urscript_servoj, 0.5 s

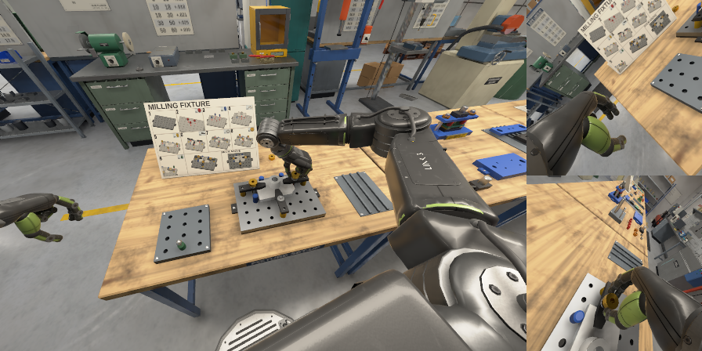R joints 91 43 -105 92 73 -109 152, 482 -324 94, 0 -1 -100, -24 -97 1, 25, tips 16 26 124, 24 66 125, 6 65 125, -10 43 56, -22 42 51. L joints 98 76 -99 106 88 -51 7, 490 333 161, -1 0 -100, -90 43 1, 39, tips 15 -20 124, 24 -74 125, 6 -74 125, -10 -40 66, -21 -39 59. Torso joints 462. Base. Head -23 46. Camera 99 -31 571, 64 -27 -72, -39 -92 0
servoj([1.5912, 0.7434, -1.8270, 1.6056, 1.2750, -1.9104, 2.6615]) # right
rq_move(189) # right
set_thumb([0.016, 0.026, 0.124]) # right
set_index([0.024, 0.066, 0.125]) # right
set_middle([0.006, 0.065, 0.125]) # right
set_ring([-0.010, 0.043, 0.056]) # right
set_little([-0.022, 0.042, 0.051]) # right
servoj([1.7073, 1.3208, -1.7365, 1.8546, 1.5281, -0.8916, 0.1164]) # left
rq_move(150) # left
set_thumb([0.015, -0.020, 0.124]) # left
set_index([0.024, -0.074, 0.125]) # left
set_middle([0.006, -0.074, 0.125]) # left
set_ring([-0.010, -0.040, 0.066]) # left
set_little([-0.021, -0.039, 0.059]) # left
set_torso([0.462])
set_base([0.000, 0.000, 0.0000])
set_head([-0.4008, 0.8042])

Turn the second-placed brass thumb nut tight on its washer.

servoj([1.6896, 0.9399, -1.9604, 1.9345, 0.9563, -1.5930, 2.1214]) # right
rq_move(168) # right
set_thumb([0.015, 0.022, 0.125]) # right
set_index([0.024, 0.069, 0.125]) # right
set_middle([0.006, 0.070, 0.125]) # right
servoj([1.7127, 1.3181, -1.7435, 1.8519, 1.5296, -0.8897, 0.1161]) # left
set_middle([0.006, -0.075, 0.125]) # left
set_base([0.000, 0.000, 0.0001])
